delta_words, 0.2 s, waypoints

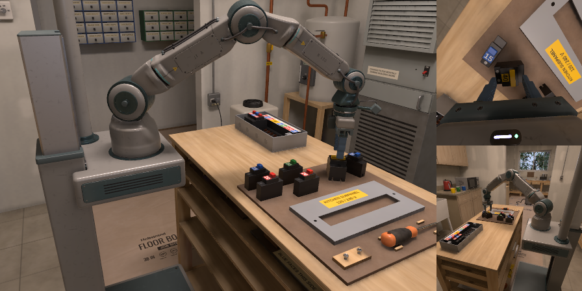R 383 423 994, 0 100 0, -19 1 -98, 56. Base. Camera 521, 0 38 93, 100 0 0

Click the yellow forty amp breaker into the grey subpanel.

R down 24 B500500500
